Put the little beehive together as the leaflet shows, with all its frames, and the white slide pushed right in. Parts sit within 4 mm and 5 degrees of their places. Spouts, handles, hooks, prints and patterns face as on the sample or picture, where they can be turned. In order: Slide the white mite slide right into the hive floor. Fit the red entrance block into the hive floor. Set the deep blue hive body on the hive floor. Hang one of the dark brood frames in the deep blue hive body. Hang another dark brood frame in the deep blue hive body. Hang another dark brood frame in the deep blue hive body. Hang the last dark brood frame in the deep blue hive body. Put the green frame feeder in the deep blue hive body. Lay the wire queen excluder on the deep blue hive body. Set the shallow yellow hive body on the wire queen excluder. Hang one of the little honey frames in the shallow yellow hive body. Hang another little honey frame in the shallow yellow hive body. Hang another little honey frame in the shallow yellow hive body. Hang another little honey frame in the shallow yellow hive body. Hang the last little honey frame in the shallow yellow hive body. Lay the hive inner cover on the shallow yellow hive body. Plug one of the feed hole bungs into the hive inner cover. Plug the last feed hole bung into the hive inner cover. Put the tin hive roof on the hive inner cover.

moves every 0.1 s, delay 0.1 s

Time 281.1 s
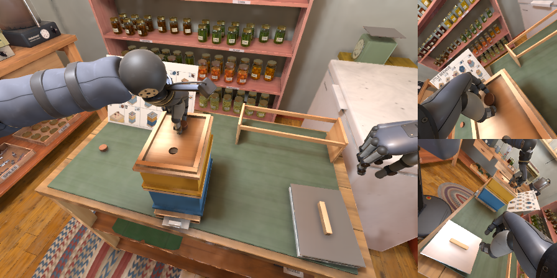C546 R589587309500600500402500519009t515530625i515565625m506543574r490540566l479539560e636577244 L482586346500600500485500401021t515478624i515428625m506456569r490460561l478461555e401547297

Lm500500502r500499503l500500503
Lm500500502r500500502
L500499500m500500502r500500502l500500502
L500493500m500500502
L501487501m500500502r500500501
L501489505m500500502
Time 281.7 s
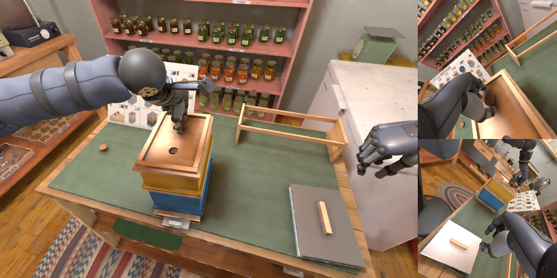C546 R589587309500600500402500519009t515530625i515565625m506543574r490540566l479539560e636577243 L482584346499600500485500401021t515478624i515428625m506457572r490459566l478461559e402546297

L501493510m500500502
L502498514
L503501516
L502506510
L500509503
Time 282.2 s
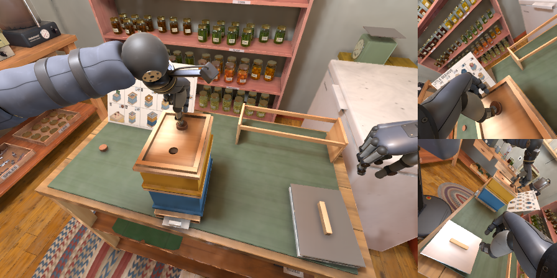C546 R589587309500600500402500519009t515530625i515565625m506543574r490540566l479539560e636577243 L483582352500600500485499401021t515478624i515428625m506457574r490460566l478461560e405546298

L499511499
L499515499e498503499
L499520500
L499524501
L499525502t501502501
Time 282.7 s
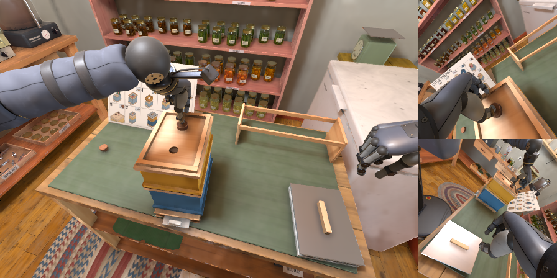C546 R589586309500600500402500519009t515530625i515565625m506543574r490540566l479539560e636577245 L483583353500600500484500401019t514476623i515428625m506457574r490460566l478461560e404546300

L499523502t502503502
L498511503t502504502
L498499503t503505503
L499497502
L500497499
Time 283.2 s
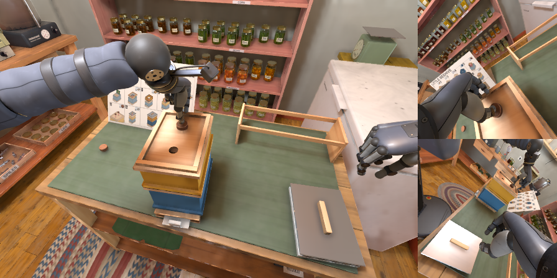C546 R589586309500600500402500519009t515530625i515565625m506543574r490540566l479539560e636577244 L483582353500600498485498401021t515478624i515428625m506457574r490460566l478461560e405545299

Lt500499500
Lt499498499
L498499501t499501499i500498500
L491494504500499500500
L481487506500498500500
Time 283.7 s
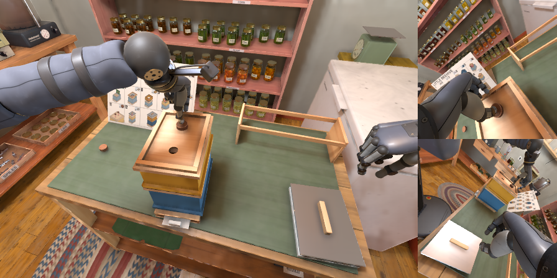C546 R589586309500600500402500519009t515530625i515565625m506543574r490540566l479539560e636576244 L482581353499600500485500401023t515480625i515427625m506457574r490460566l478461560e404544298

L465487509500497500500
L453493513500496500500
L448504515500496500500t500499500e473504481
L450514515500496499500e475508481
L454524513500496500500e477514482
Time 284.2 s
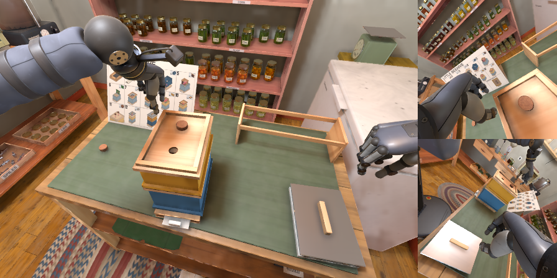C546 R589586309500600500402500519009t515530625i515565625m506543574r490540566l479539560e636577244 L460579359500600500491500400025t515481625i515426625m506457574r490460566l478461560e391546289

L457531512500496500500e480516483
L459534512500496500500
L460537511500497500500
L461537512501497500500
L461537511501496500500
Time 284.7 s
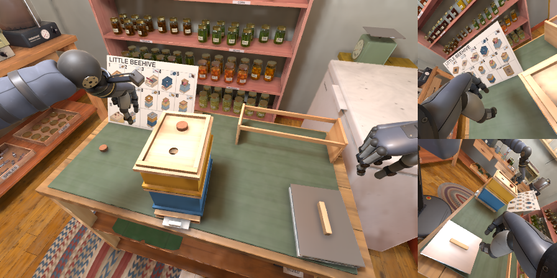C546 R589587309500600500402500519009t515530625i515565625m506543574r490540566l479539560e636577243 L439595365500600499497499400024t515480625i515426625m506457574r490460566l478461560e383554282

L461537511500496500500
L462537511500497500500
L462537511501497501500e496510494
L461537511501497501500
L461536512500496500500
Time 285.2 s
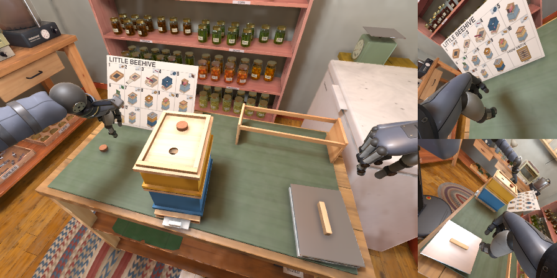C546 R589587309500600500402500519009t515530625i515565625m506543574r490540566l479539560e636577244 L418616371500600500504500400024t515480625i515426625m506457574r490460566l478461560e380562276

L461536511500496500500
L462536511501497500500
L464535511501497500500
L471528509500497500500
L479520506
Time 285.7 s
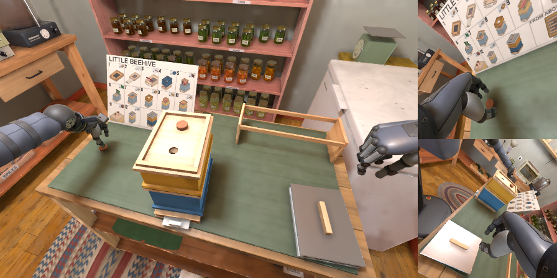C546 R589586309500600500402500519009t515530625i515565625m506543574r490540566l479539560e636577244 L395637377500600500511500401024t515480625i515426625m506457574r490460566l478461560e382571277

L489510503
hold
hold
hold
L500505500500499500500
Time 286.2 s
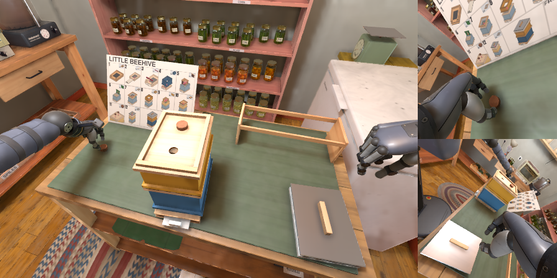C546 R589586309500600500402500519009t515530625i515565625m506543574r490540566l479539560e636577244 L391641379500600500511500401024t515480625i515426625m506457574r490460566l478461560e383572278

L500511500
L501513500
L500511500501500500500
L500506500
L500502499
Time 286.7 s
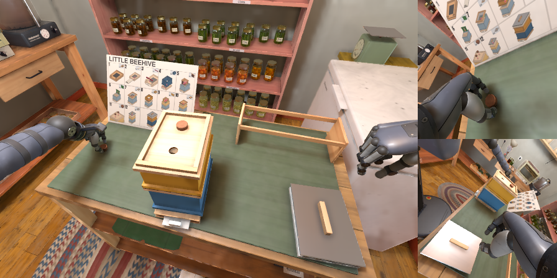C546 R589586309500600500402500519009t515530625i515565625m506543574r490540566l479539560e636577243 L391646379500600500512500401024t515480625i515426625m506457574r490460566l478461560e384575278

hold
hold
Lt500495500i500504500
Lt500494500i500505500
Li500505500
Lt500495500i500505500
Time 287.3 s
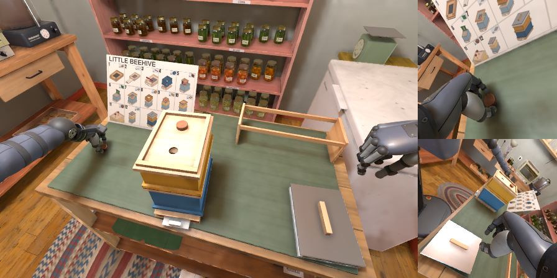C546 R589586309500600500402500519009t515530625i515565625m506543574r490540566l479539560e636577244 L391646378500600500512500401019t515477625i515429625m506457574r490460566l478461560e384575278

Lt500495500i500505500
Lt500498499i501503499
Lt500493498i501508498m500500498r500500498l501500499
Lt501487496i502513496m500500497r500500497l501500497
Lt501485496i502514496m500500497
